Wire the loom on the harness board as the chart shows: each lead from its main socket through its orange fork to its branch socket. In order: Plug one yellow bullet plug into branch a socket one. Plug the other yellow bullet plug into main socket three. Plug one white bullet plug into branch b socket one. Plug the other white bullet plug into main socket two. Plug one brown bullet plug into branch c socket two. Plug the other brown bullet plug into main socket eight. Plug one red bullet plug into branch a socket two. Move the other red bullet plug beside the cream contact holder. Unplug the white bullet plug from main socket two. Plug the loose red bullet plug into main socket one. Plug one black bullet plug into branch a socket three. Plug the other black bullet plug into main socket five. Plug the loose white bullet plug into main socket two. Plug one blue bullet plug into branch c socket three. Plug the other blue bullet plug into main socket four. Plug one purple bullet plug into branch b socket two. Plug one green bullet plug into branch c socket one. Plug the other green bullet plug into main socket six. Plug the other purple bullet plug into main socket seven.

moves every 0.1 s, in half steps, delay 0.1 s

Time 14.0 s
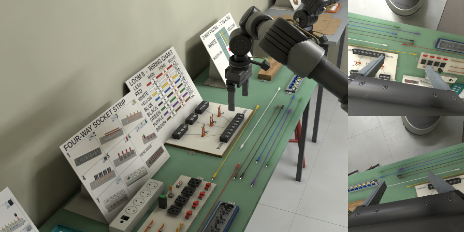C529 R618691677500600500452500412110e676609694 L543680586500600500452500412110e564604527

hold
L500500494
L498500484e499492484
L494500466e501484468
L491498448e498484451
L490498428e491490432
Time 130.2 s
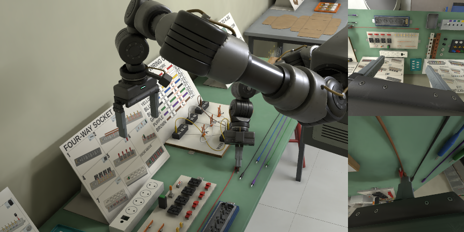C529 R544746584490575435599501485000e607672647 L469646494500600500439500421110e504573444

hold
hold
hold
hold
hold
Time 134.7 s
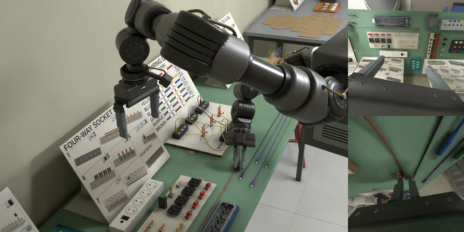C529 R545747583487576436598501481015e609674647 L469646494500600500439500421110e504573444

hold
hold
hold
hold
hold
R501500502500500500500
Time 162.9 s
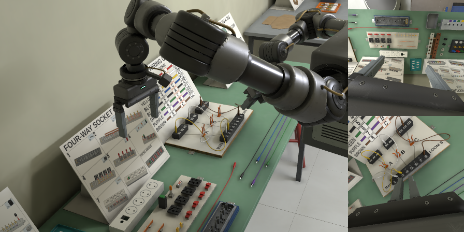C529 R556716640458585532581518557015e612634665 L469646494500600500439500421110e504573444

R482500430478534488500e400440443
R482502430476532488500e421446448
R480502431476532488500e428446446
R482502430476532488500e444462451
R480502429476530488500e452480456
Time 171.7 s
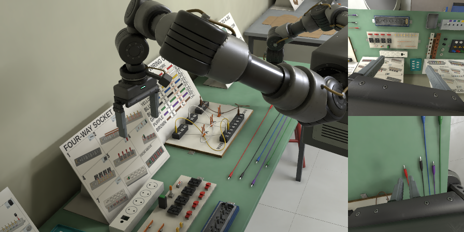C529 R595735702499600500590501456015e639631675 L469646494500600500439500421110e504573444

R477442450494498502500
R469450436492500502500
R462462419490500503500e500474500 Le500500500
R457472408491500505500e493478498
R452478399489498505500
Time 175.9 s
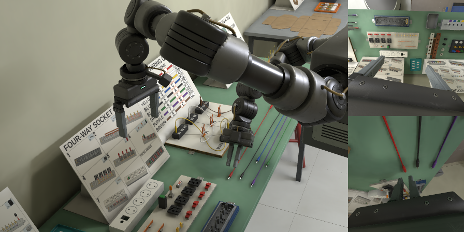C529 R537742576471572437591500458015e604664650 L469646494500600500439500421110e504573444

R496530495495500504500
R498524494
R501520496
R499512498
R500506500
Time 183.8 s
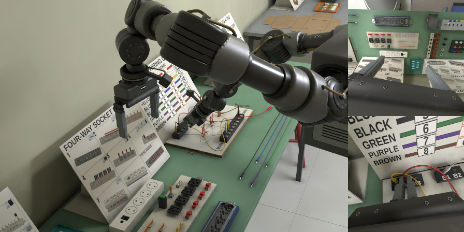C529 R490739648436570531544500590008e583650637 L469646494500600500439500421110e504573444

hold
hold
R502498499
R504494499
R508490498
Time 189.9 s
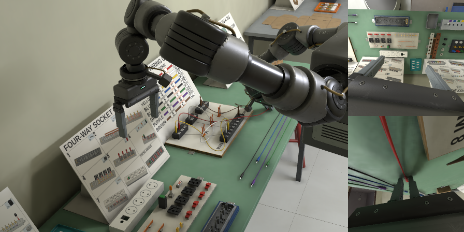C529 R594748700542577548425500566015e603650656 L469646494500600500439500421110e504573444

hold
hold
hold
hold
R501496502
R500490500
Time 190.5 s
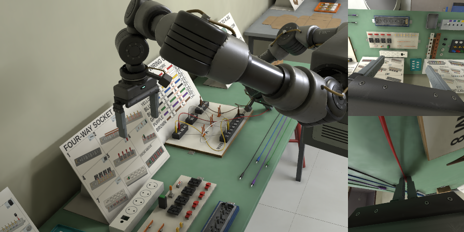C529 R594748700542577548425500566007e603650656 L469646494500600500439500421110e504573444

R499482496501502502500
R495474491499502502500
R491468484496504507500
R484464473495506512500
R479462462494508516500
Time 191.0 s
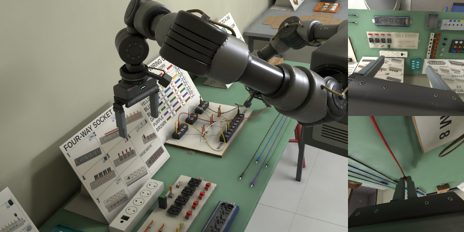C529 R592742696539580546427497568008e605643660 L469646494500600500439500421110e504573444

R473456456491510519500
R466452447488514524500
R461448438487514529500
R460444434488516531500e522438519
R460438432488516531500e523432516
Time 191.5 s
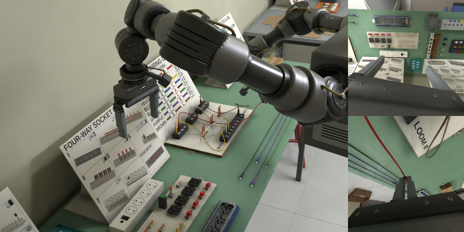C529 R583729682524590535436488576008e612629666 L469646494500600500439500421110e504573444

R459430431485516529500e529436515
R460424432485514529500e528428511
R460416434487514529500e529428508
R463410436487516529500e533436507
R463410436487516529500
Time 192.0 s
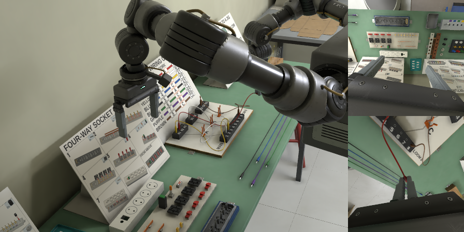C529 R573709665503597523451482585008e620612668 L469646494500600500439500421110e504573444

R463410436487514529500
R463414436487514529500
R462416434486516531500
R460422432487516533500
R459428431487516533500
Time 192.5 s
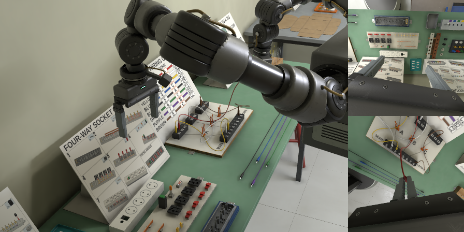C529 R563687648479597514469480593008e627602669 L469646494500600500439500421110e504573444

R458434427487516533500
R458440425486516531500e495472491
R457448421487514533500
R455456417487514533500
R452464414487516533500
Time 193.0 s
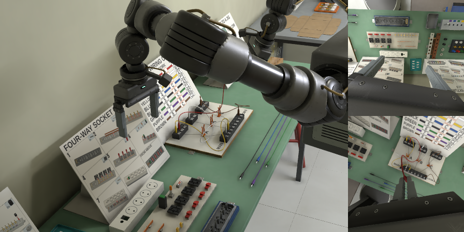C529 R552672628453588507487485598008e624596666 L469646494500600500439500421110e504573444

R449470410487516533500
R449478409488514531500e423484458
R451484408488514531500e412482446
R455490415489514528500e410484439
R460496424490512524500
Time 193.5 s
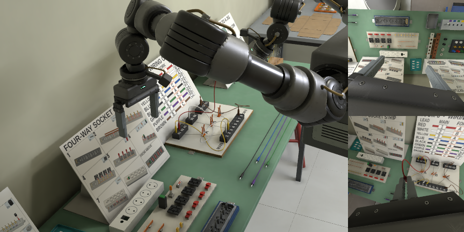C529 R540667606432573507504494600008e604592655 L469646494500600500439500421110e504572444

R466498439493508519500
R474498453494506514500
R482498466495506512500e457484452
R490498478e471478458
R495498489e487484477
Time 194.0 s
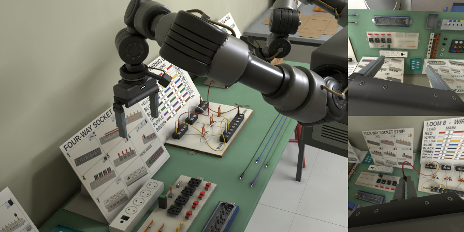C529 R533666594424565507510500600007e591589641 L469646494500600500439500421110e504573444

R499500496501500502500
hold
hold
hold
hold
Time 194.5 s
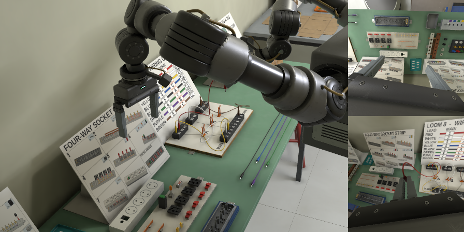C529 R533666593424564507510500600007e590589640 L469646494500600500439500421110e504573444

hold
hold
R501506502
R501514502
R501524502
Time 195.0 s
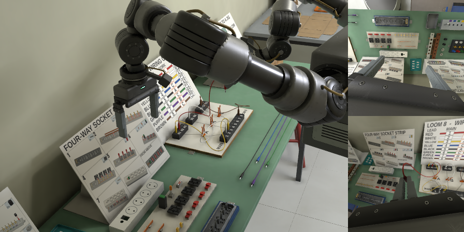C529 R533668593424564507510500600007e589590640 L469646494500600500439500421110e504573444

R500534500
R499544498
R499550496
R496552495
R496550493
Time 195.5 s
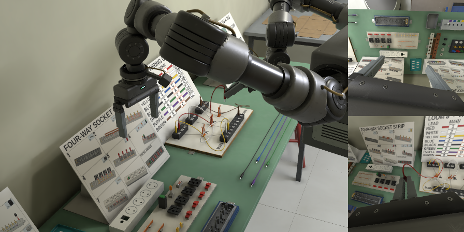C529 R532679593424564507510500600007e585601641 L469646494500600500439500421110e504573444

R495550491
R495546491
R496540493e491538498
R498534494
R499524496
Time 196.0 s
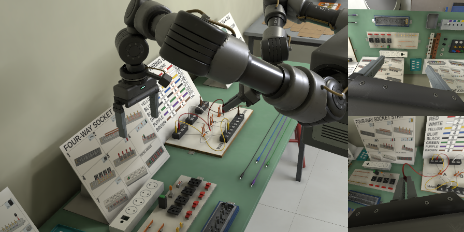C529 R531690591424564508510500600007e582612640 L469646494500600500439500421110e504573444

R499516496
hold
hold
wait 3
R501492502
R503482503
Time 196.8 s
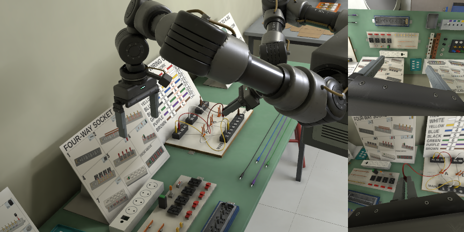C529 R531692591424564507510500600007e582614640 L469646494500600500439500421110e504573444

R504468505
R506456507
R507442510
R508432512
R505432509
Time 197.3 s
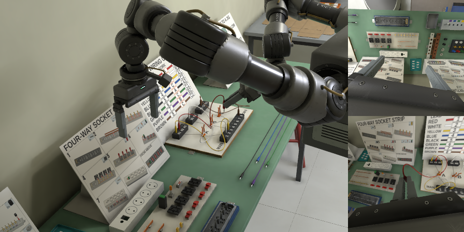C529 R532681592423564507510500600007e585601641 L469646494500600500439500421110e504573444

R502440501
R496454495
R495468491
R493484490
R493494490
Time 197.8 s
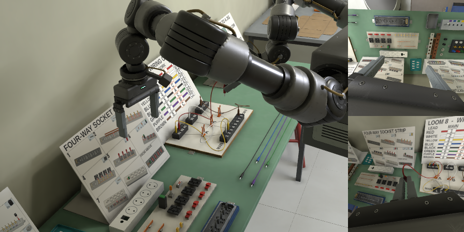C529 R532669592424564507510500600007e587591639 L469646494500600500439500421110e504573444

hold
hold
R500500500
hold
hold
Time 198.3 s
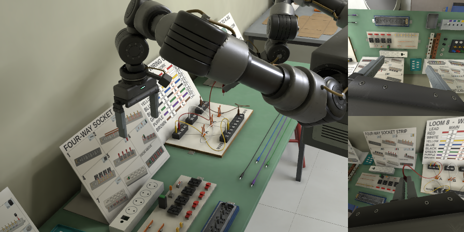C529 R531669591424564507510500600007e587591638 L469646494500600500439500421110e504573444

hold
R499504496
R496512495
R493522490e484512486
R490530486
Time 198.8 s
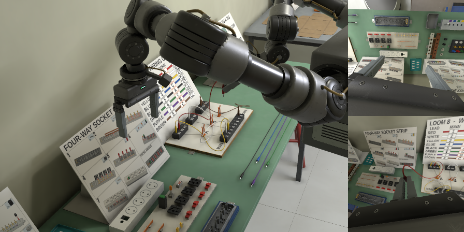C529 R531670590424564507510500600007e585593636 L469646494500600500439500421110e504573444

R489540484
R489546484
R492550486
R494550487
R495550489
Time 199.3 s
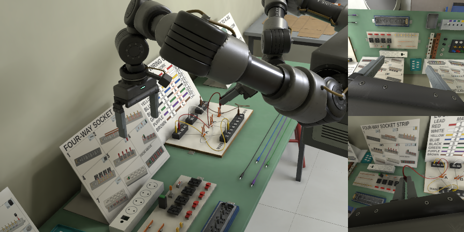C529 R528681586424564507510500600007e578603632 L469646494500600500439500421110e504573444

R495548491
R496542493
R496534493
R496522495
R499516496
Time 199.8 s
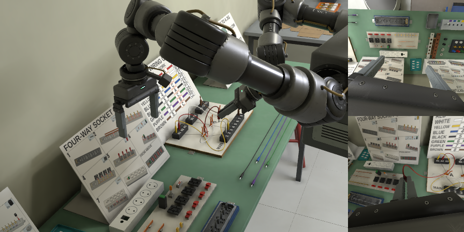C529 R526692584424564507510500600007e576614632 L469646494500600500439500421110e504573444

hold
hold
hold
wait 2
R500502500498502499500
R502504499495506495500
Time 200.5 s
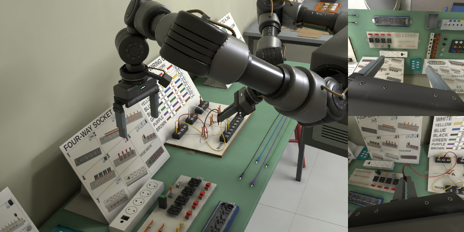C529 R526694584424564507510501599007e576615632 L469646494500600500439500421110e504573444

R504508499490510493500
R503512497485512492500
R503516497482518487500e502500501
R505518496477522484500e500498500
R505518495474524482500
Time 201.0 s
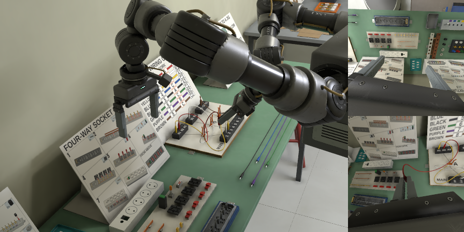C529 R527697583431572507524513596007e576615632 L469646494500600500439500421110e504573444

R507520494474524482500
R507520494474524482500
R507520494472524483500
R507520494472524483500
R507520494474524482500
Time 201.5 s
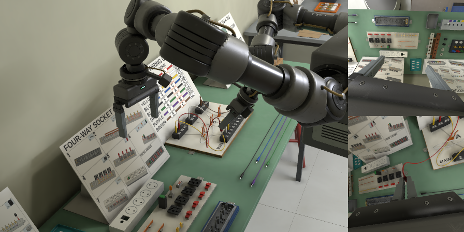C529 R529702581445583502547529583008e577619635 L469646494500600500439500421110e504573444

R506520492474524482500
R506520492472526483500
R506518492472526483500
R504518493472524483500
R506518492474524482500
